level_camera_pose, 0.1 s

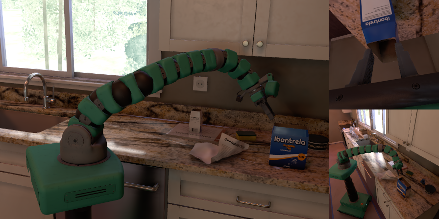R 468 406 1474, 56 80 -21, 35 1 94, 36. Camera 619, 1 26 97, 100 -3 0
R617601618556580479535501594036

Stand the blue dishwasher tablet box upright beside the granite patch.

R617602618557580479535500594036
